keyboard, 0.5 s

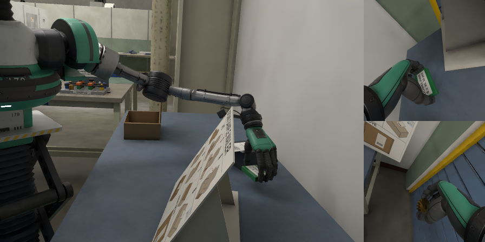R -287 338 368, 2 100 -3, 89 -3 -46, 42, tips 14 15 124, 21 68 125, 4 75 125, -13 71 122, -28 67 109. L 248 377 853, 1 100 -1, -30 2 96, 80, tips 15 0 124, 21 -95 125, 4 -95 125, -13 -95 121, -28 -91 109. Base. Camera 1232, 1 26 97, 100 -6 0

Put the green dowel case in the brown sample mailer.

R> x15 L> d1 r28 x15
